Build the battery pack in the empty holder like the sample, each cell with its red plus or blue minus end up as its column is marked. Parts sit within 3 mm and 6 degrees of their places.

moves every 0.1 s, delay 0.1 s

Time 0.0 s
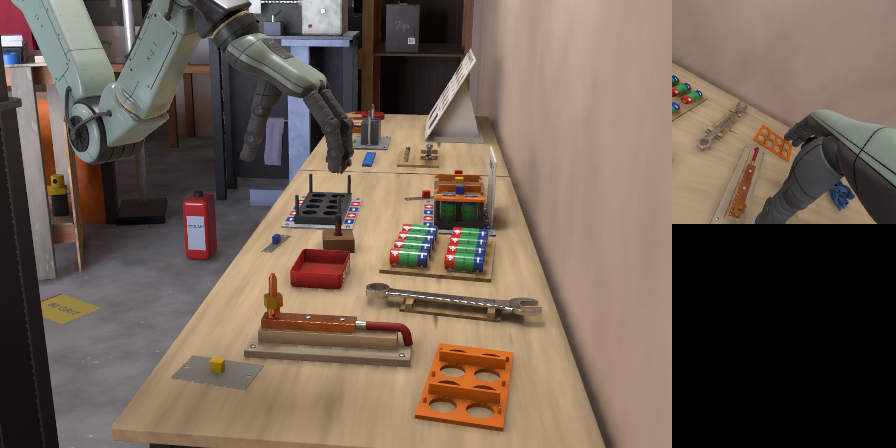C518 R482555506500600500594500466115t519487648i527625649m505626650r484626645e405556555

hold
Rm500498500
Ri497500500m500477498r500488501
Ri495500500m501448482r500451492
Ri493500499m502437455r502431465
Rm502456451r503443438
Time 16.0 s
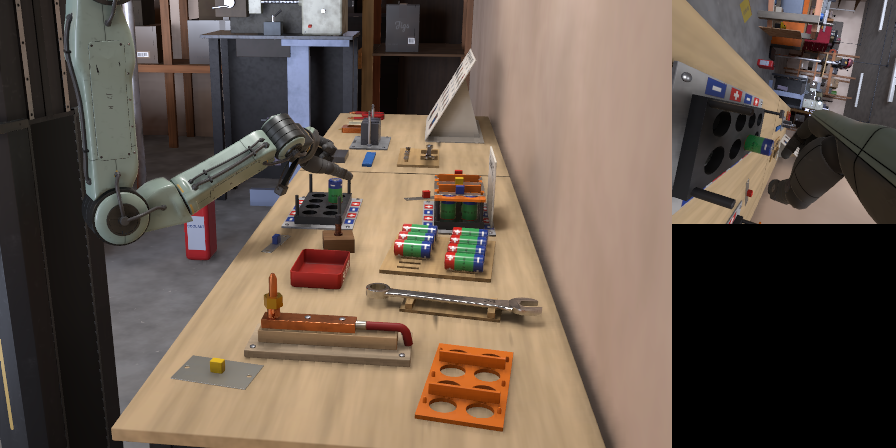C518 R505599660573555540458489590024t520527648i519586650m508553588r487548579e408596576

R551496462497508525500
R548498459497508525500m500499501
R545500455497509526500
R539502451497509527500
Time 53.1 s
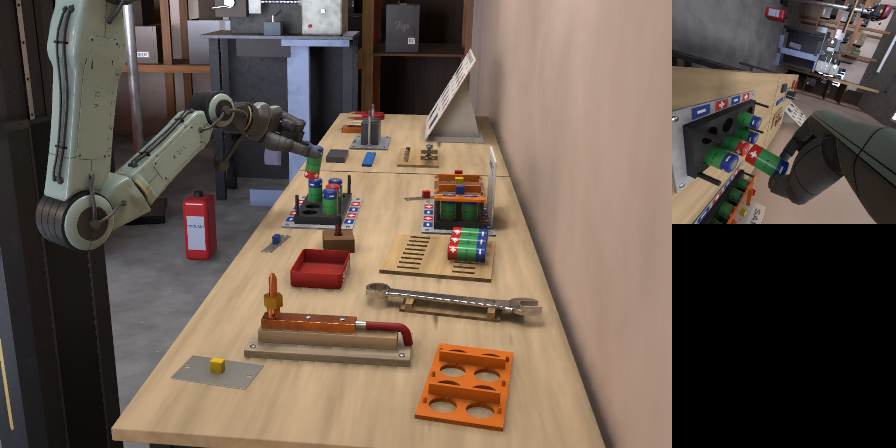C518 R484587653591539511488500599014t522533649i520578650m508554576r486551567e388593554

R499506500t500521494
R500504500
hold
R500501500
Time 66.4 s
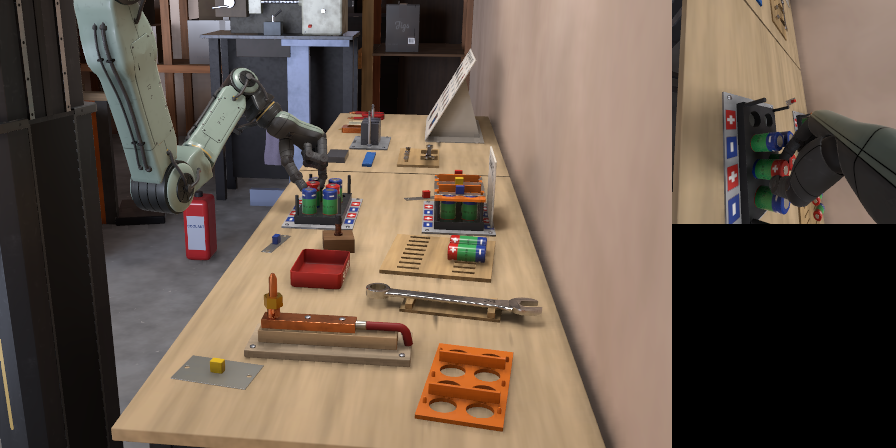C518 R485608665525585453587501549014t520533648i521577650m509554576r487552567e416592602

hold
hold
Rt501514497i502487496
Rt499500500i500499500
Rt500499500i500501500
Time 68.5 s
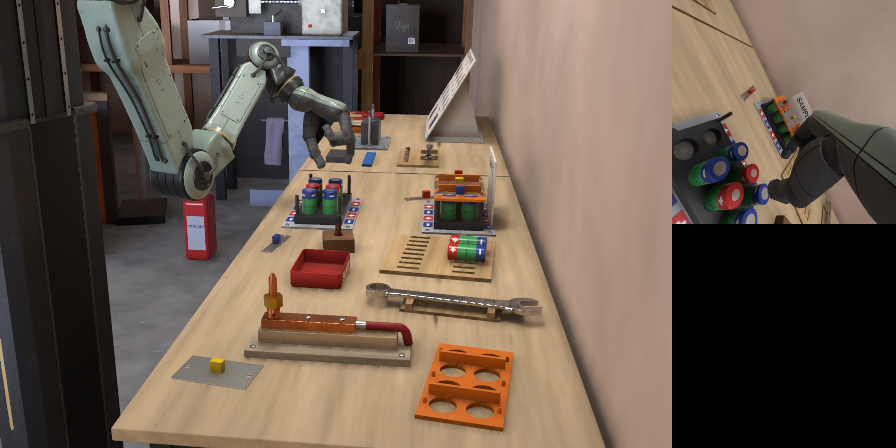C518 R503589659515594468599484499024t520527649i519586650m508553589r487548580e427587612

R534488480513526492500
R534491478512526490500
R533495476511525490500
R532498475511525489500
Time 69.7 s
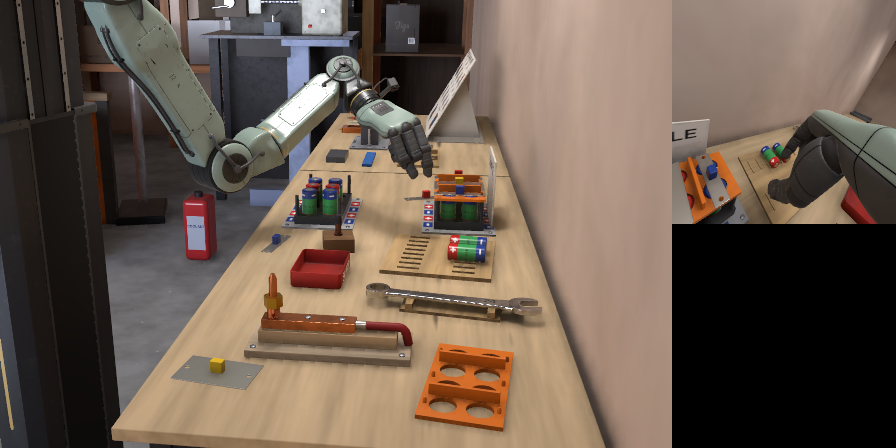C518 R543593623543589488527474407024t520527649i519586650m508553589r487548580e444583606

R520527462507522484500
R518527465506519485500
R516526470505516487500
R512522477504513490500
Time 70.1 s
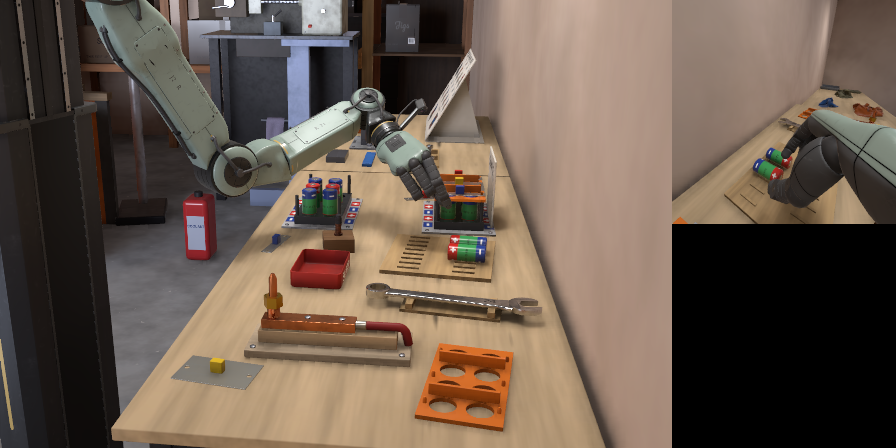C518 R552604606558579480492481402024t520527649i519586650m508553589r487548580e447583602

R507516486503508494500
R503511493501504497500
R500507497
R500503500
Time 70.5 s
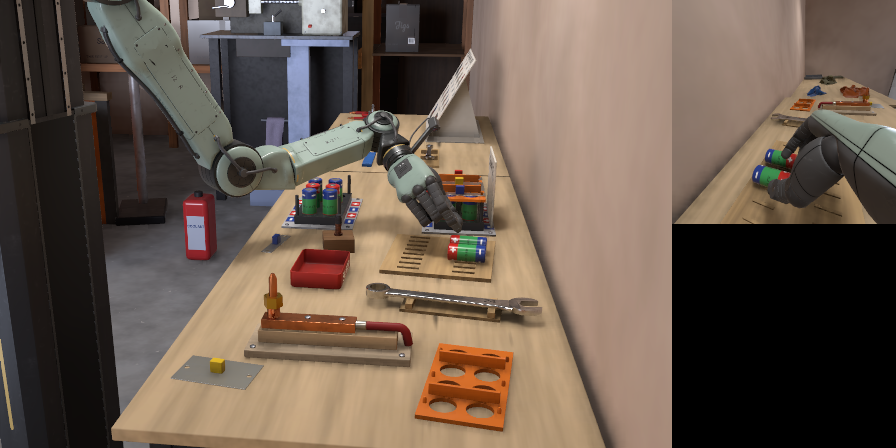C518 R555611600562574475480485403024t520527649i519586650m508553589r487548580e448583601

hold
hold
hold
R499505500
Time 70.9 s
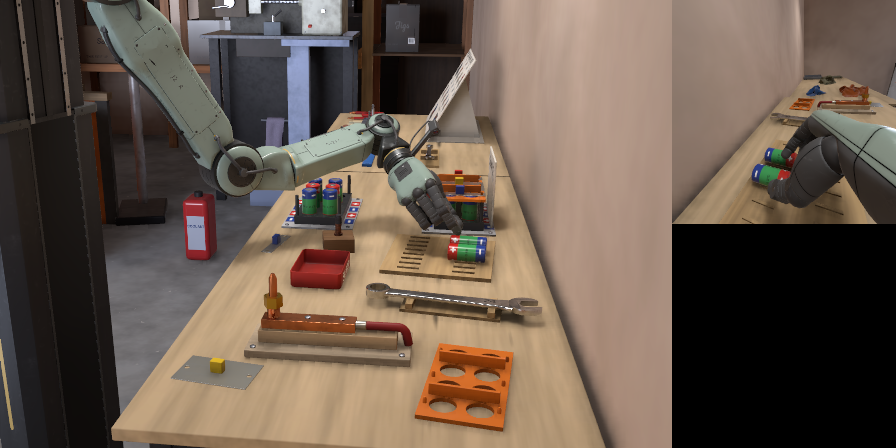C518 R555611600562574475480485403024t520527649i519586650m508553589r487548580e448583601

R499510501500501500500
R500513501500502500500
R500513501
R500512500
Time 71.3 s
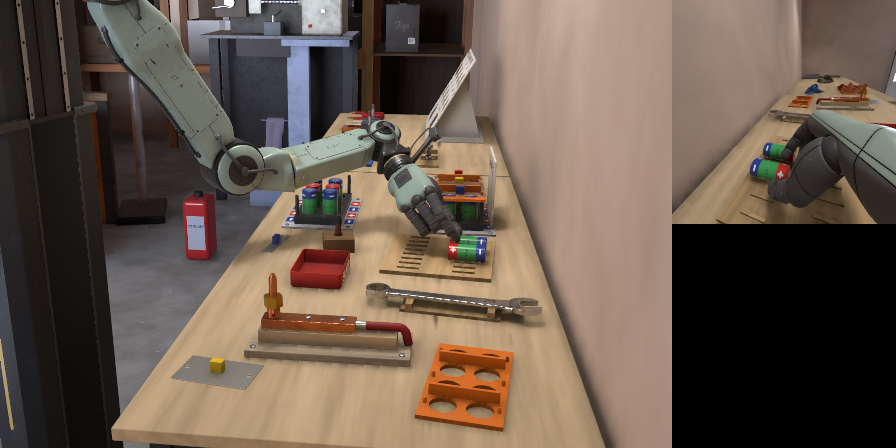C518 R554616601562574474478485404024t520527649i519586650m508553589r487548580e449582601

R500509499500500501500
hold
R499501500
hold
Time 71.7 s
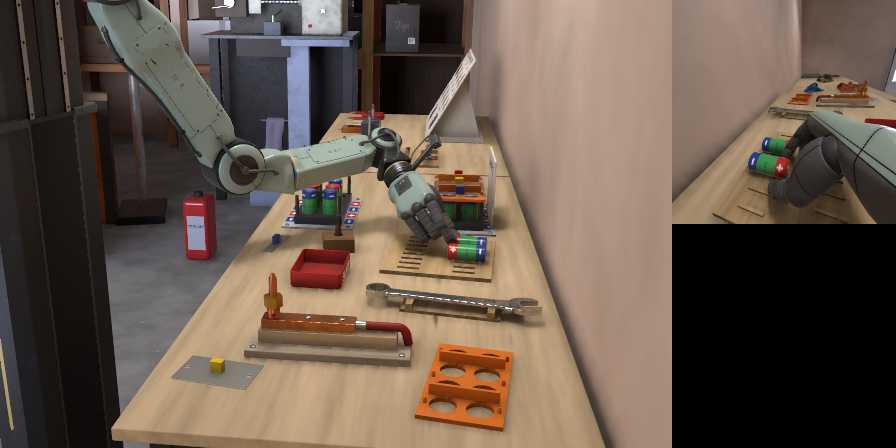C518 R554619601561575474478485404023t520527649i519586650m508553589r487548580e449582602

R500500500
Rt499502500i500499500
R500500499t500506499i501495500
R500500498
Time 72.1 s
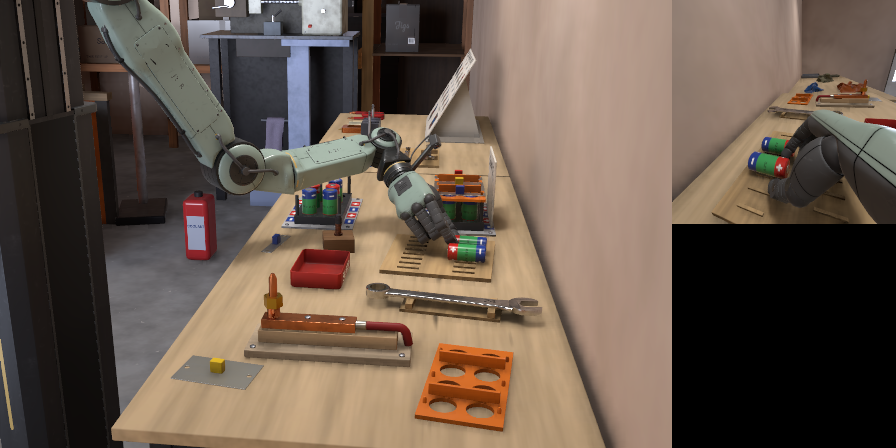C518 R554619601561575474478485404020t520529649i520584650m508553589r487548580e449582601

R500499498t500505500i500495500
R499499498i500496500
Rt500498500i500498500
Rt500509498i501491498m500500499r500500498
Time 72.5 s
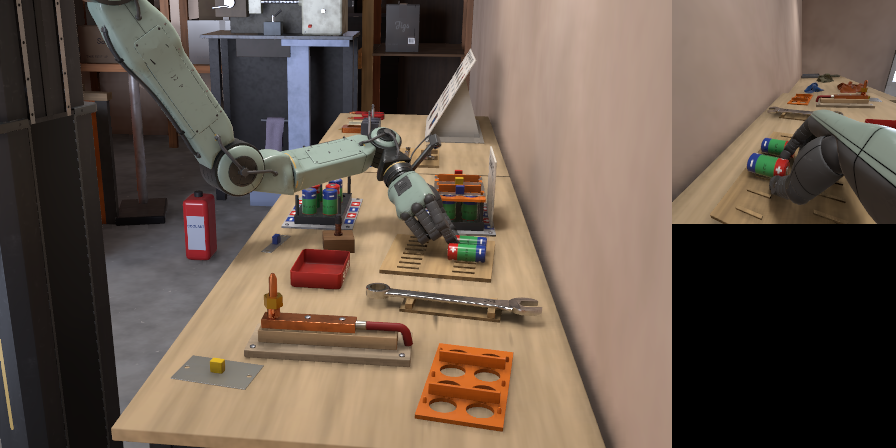C518 R554618600561575474478485404016t520532649i520580650m508553589r487548580e449582601

Rt502521494i503481494m500500496r500500496
R500499500t503529490i504474490
R500494501499499500500i504475491m500500496r500500496
R498489502499497501500t503528490i504474491m500500496r500500497
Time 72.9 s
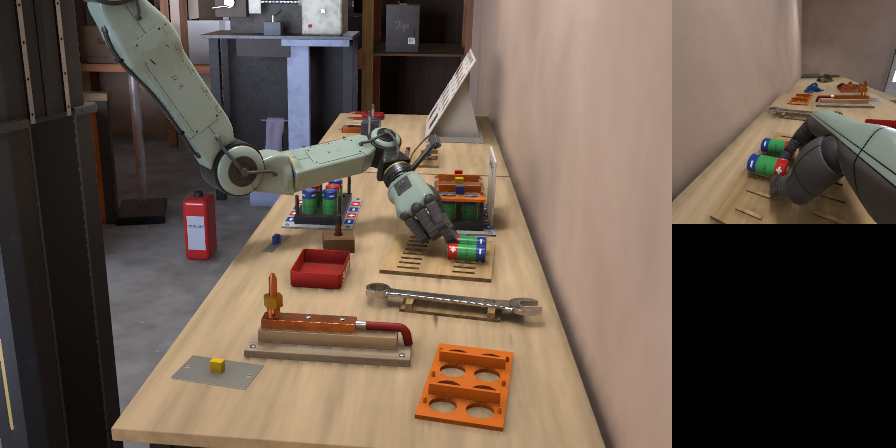C518 R554617600561575474479484404012t519534648i520578649m508553584r487548575e448582601

R495487504499492504500m500500496r500500497
R492485507499487507500m500500496r500501497
R488483510499482510500
R485482513498477513500t504527491m500500496r500501497
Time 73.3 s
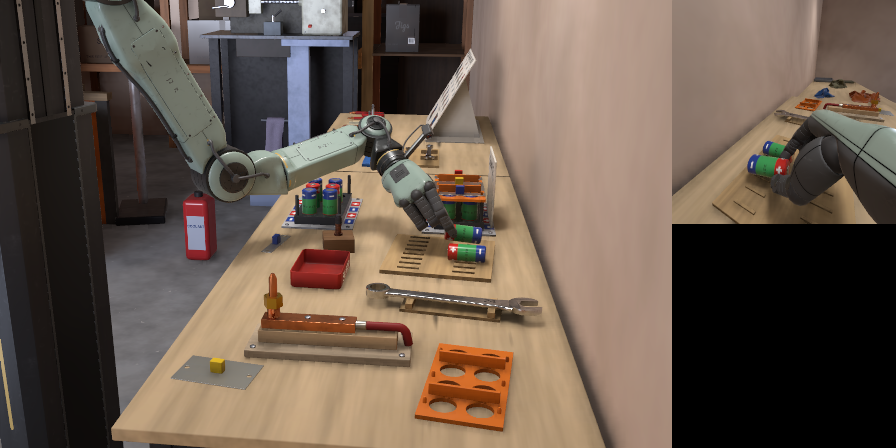C518 R550611604555583487504481402012t519535648i520579650m508553580r487549571e442586598

R484483514497474514500
R485484515497474514500m500501497r500501497
R485485515497474514500
R485486516498473515500
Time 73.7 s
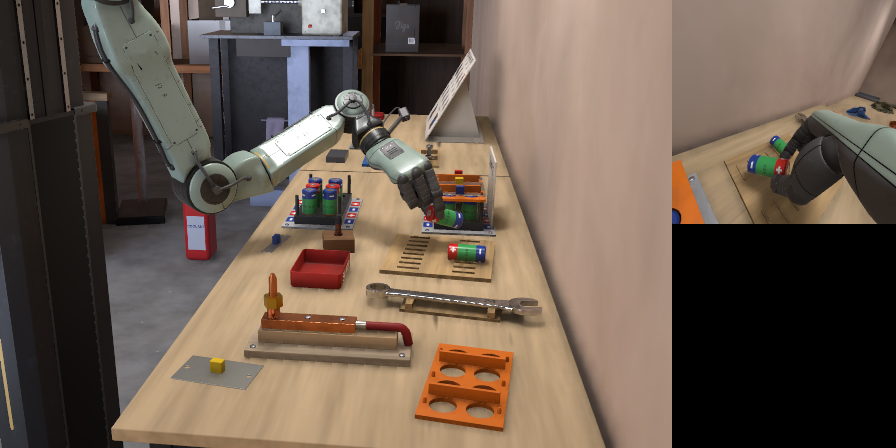C518 R543605611540592500541482410013t519535648i520579650m508554576r487550568e435589594

R485487516498473515500r500502499
R485486516497473515500
R485486517497472515500
R485487518497472515500
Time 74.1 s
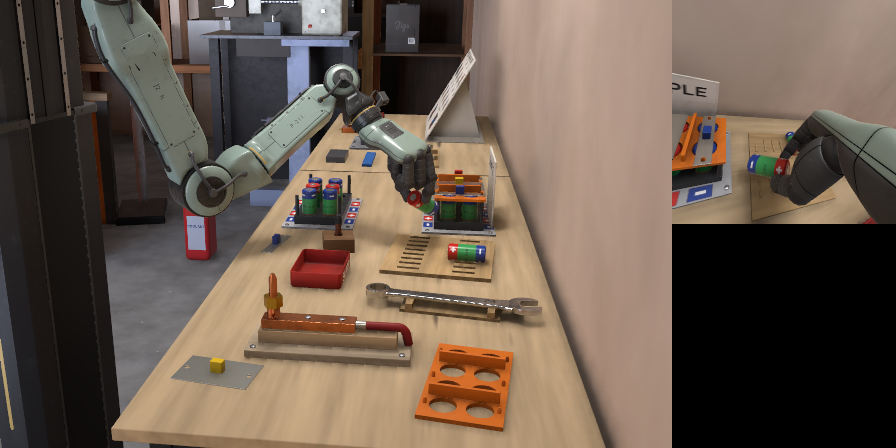C518 R535599619516598509576493436013t519535648i520579650m508554576r487552567e436589593

R485488519497472514500
R485488519497471512500
R485488520497470511500
R484489521497470510500
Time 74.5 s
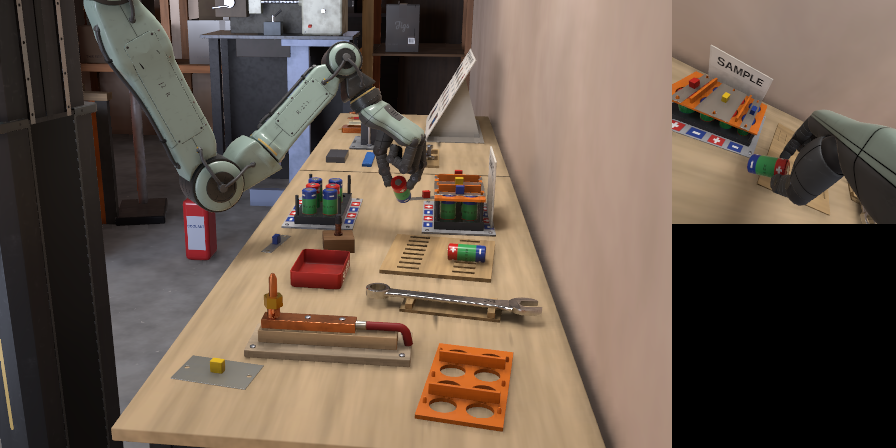C518 R527594629491600504598509480013t519535648i520579650m508554576r487552567e441587595

R485489523497469508500
R485490523497468506500
R485491523497468503500
R484491523497468501500
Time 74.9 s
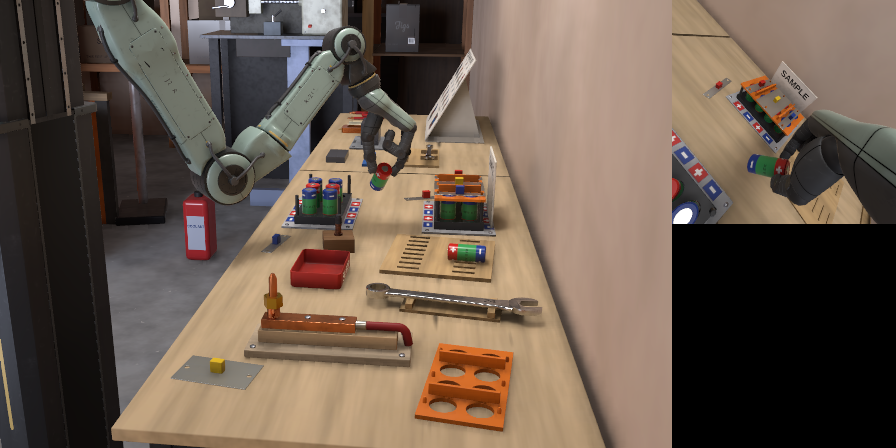C518 R521590637485599494596516522013t519535648i520579650m508554576r487552567e445585598

R484492523498468500500
R485493523499469499500
R486493523500469497500
R487494523501468495500
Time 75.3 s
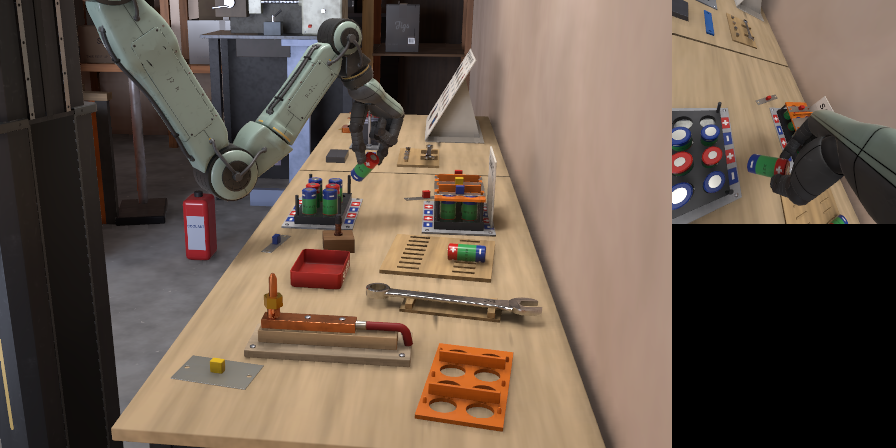C518 R515587647493599485575515564013t519535648i520579650m508554576r487552567e446584600

R487495522502469493500
R487496521503470492500
R488496520504470491500
R489497519505470490500
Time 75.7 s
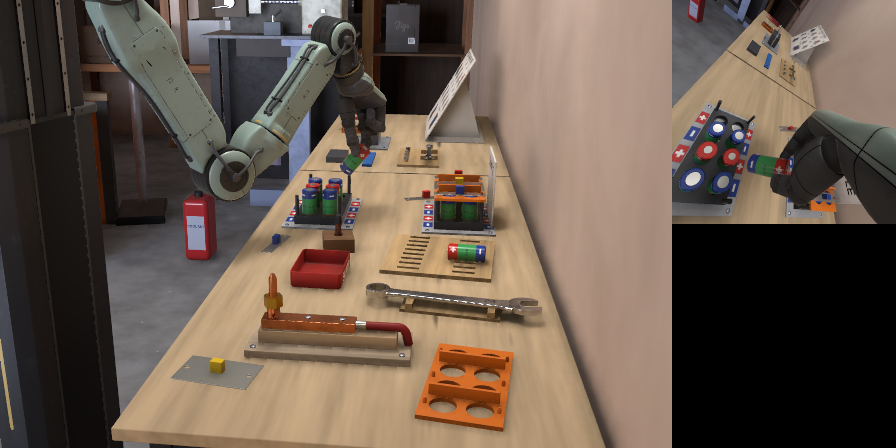C518 R510584658515598491534504594013t519535648i520579650m508554576r487552567e444585600

R489498518505471490500
R490498518506471489500
R491498518506472489500
R491499517506472489500
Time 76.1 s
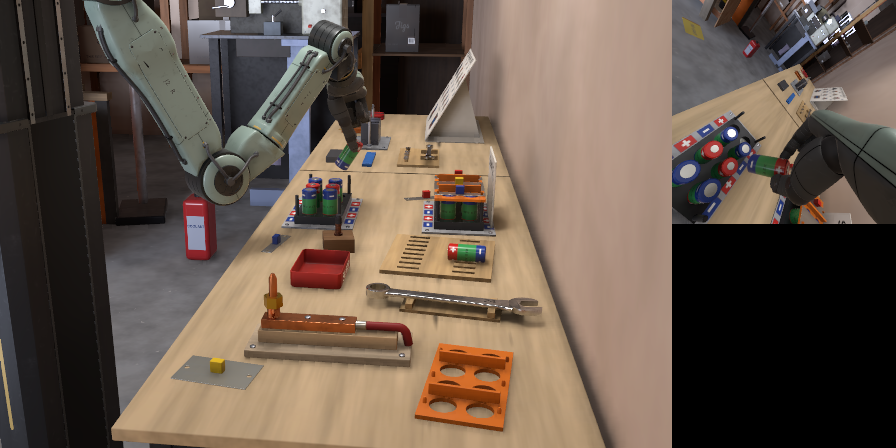C518 R507583666531595506495495600013t519535648i520579650m508554576r487552567e442586598

R491500517506472489500
R492501517506472489500
R492501517506471489500
R493502517506471489500
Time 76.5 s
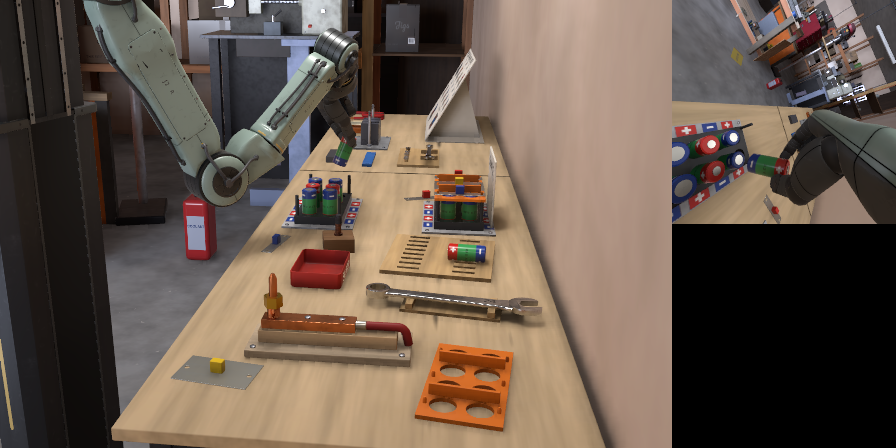C518 R503583676540586532447493585013t519535648i520579650m508554576r487552567e442586598

R493503517506472489500
R494504516506473489500
R495505513505477491500
R496506510504482493500
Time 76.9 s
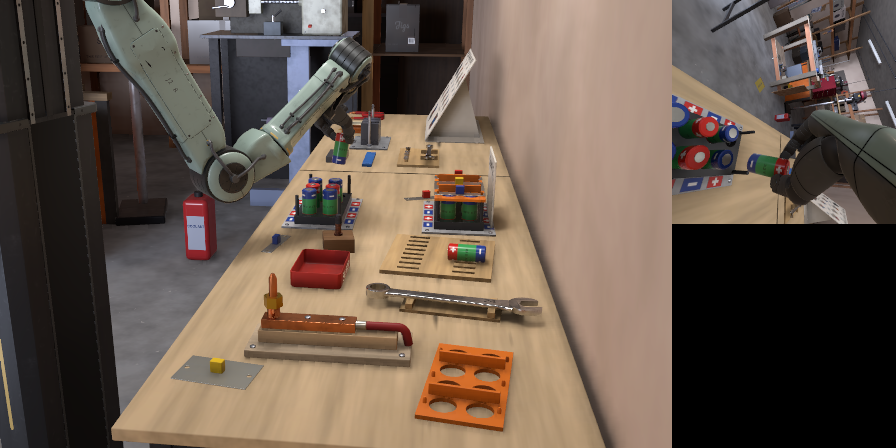C518 R501585683537578551421497561013t520535648i520579650m508554576r487552567e445584600

R497507507502488495500
R498508504501493497500
R499507502
R500506500
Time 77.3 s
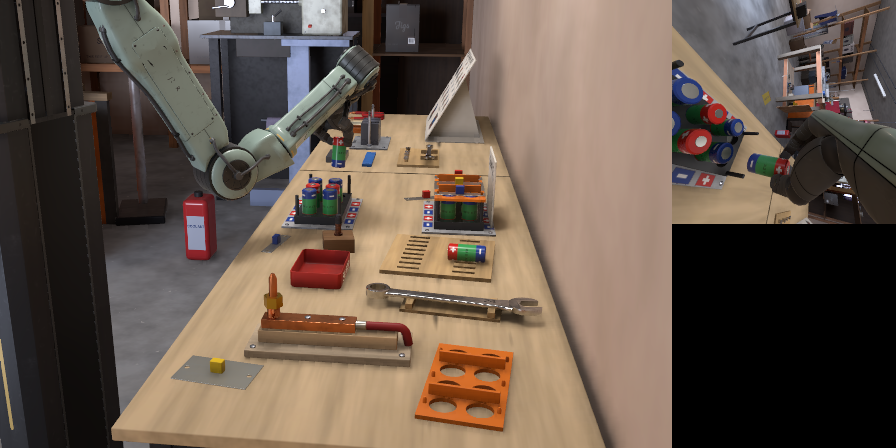C518 R500588685534574558414500551013t520535648i520579650m508554576r487552567e445584600

R500504499500500500500
hold
R500500500t505528491
R500500500
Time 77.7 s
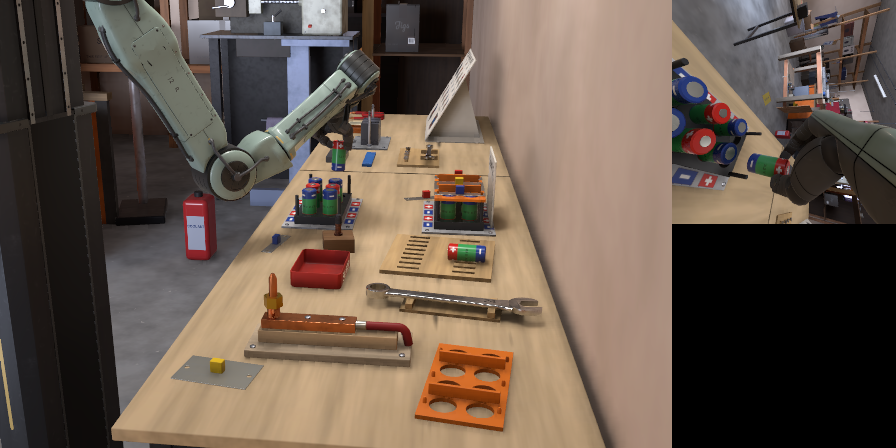C518 R500589685534574558414500551013t520535648i520579650m508554576r487552567e445584600

hold
hold
R499508499
R499518499
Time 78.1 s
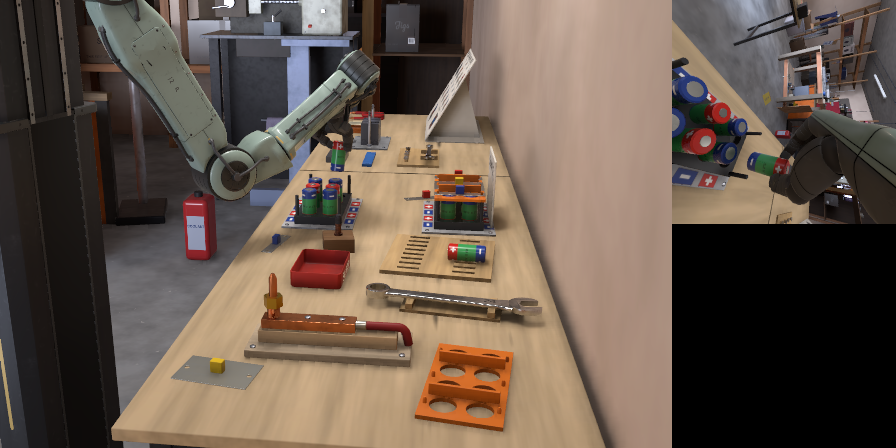C518 R500591685534574558414500551013t521535648i520579650m508554576r487552567e444585600

R499526500
R500529500t502528491
R499525499
R499517499500500499500
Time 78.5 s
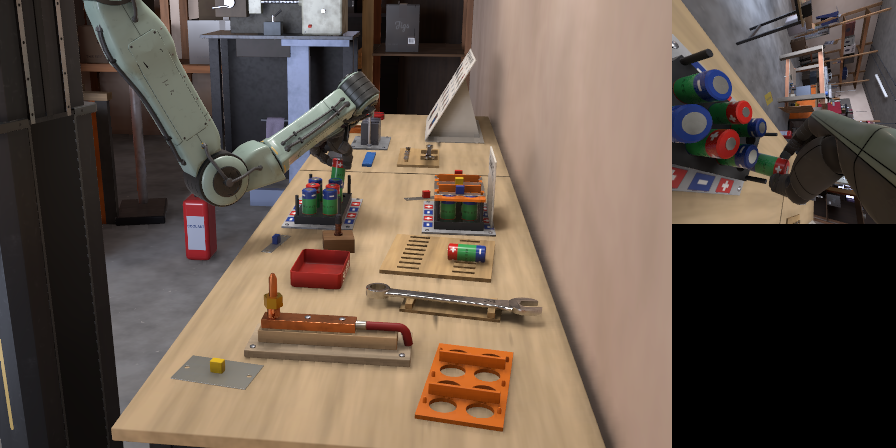C518 R500603685534575558414500551013t521535649i520579650m508554576r487552567e441587597

R500513499
R500511499
R498512497
R496514495
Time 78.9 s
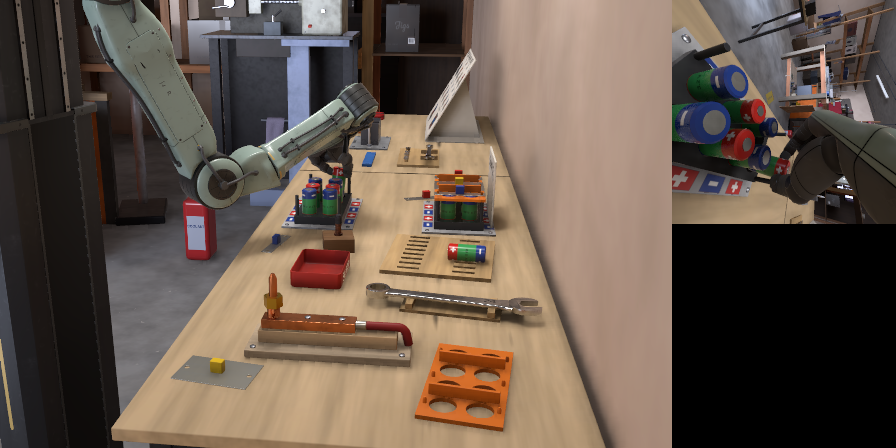C518 R500606685535573558414500551013t519534648i520579650m508554576r487552567e439587596

R497513496t504527490i505473490
hold
hold
R499510500
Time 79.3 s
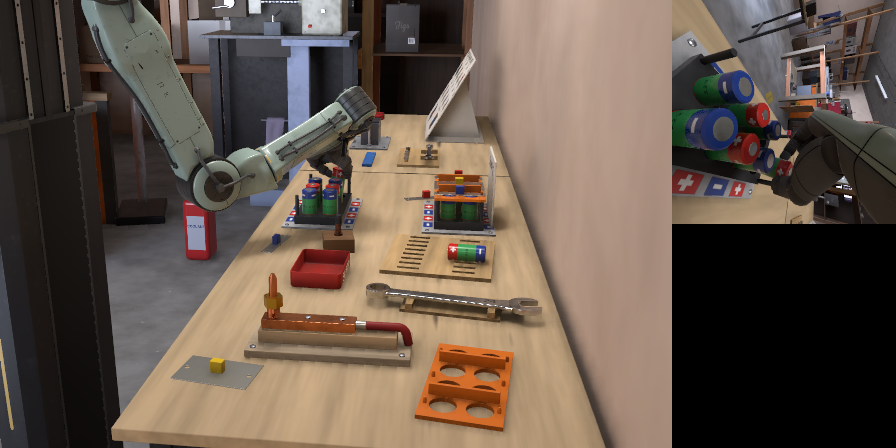C518 R499606684535573559414500551014t517533648i521577649m508554576r487552567e438588596

R499509500
R499502500
R499494501
R500487501497499499500
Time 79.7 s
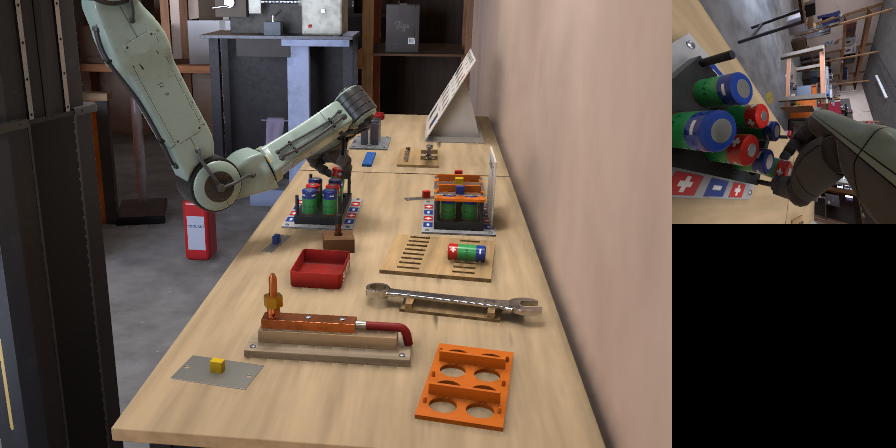C518 R499605684534574557414500551014t518533648i522577649m508554576r487552567e439588596

R501481501496499498500
R500485502496500498500
R500491503496500498500
R500496502497499498500
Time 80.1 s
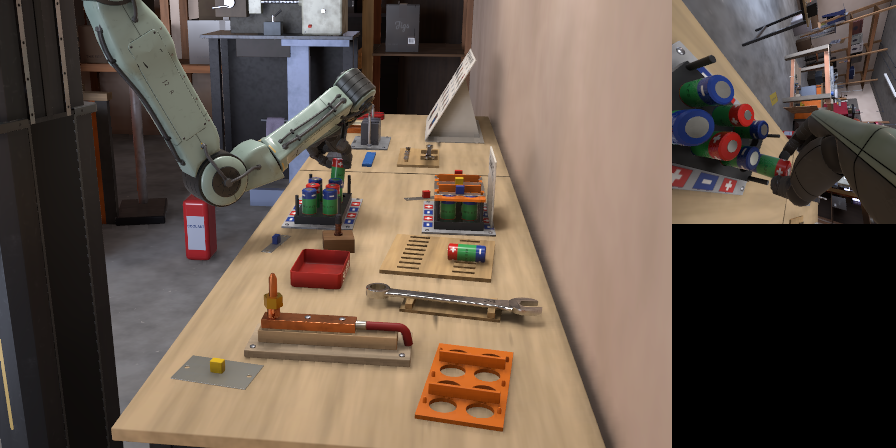C518 R499600685536576554414506550014t518533648i522577649m508554576r487552567e441586599

R500497501498499498500
R500498500498500499500
R500498500
hold
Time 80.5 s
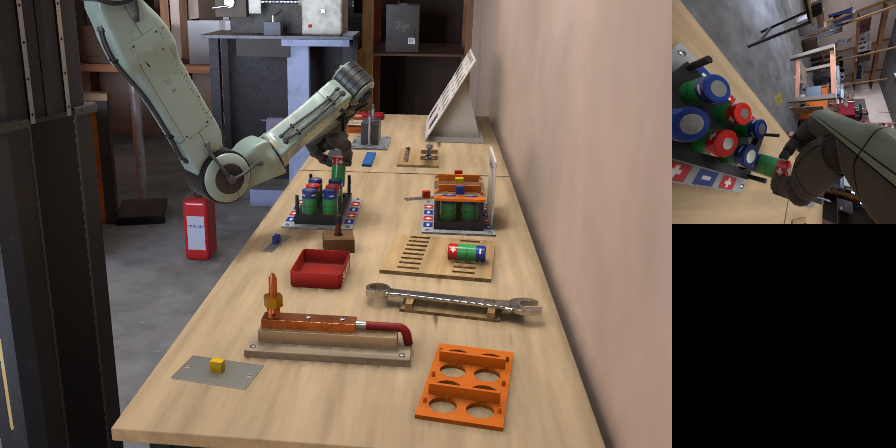C518 R499599685537577552414508550014t518533648i522577649m508554576r487552567e442585600

hold
R500507501499500500500
R501514502498500500500
R501515501
